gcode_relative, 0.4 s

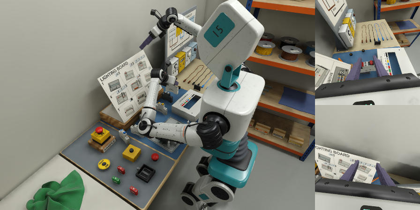R 646 -160 398, 66 9 -74, 14 -99 0, 66. L 452 -184 173, 3 -76 -65, -100 -4 0, 44. Base. Camera -84 799 926, 43 -63 -65, -84 -55 -2

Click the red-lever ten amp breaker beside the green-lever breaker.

T2 G91 G1 X-46.8 Y85.2 Z-0.8 A0.1 B0.0 C-2.1 S34.1
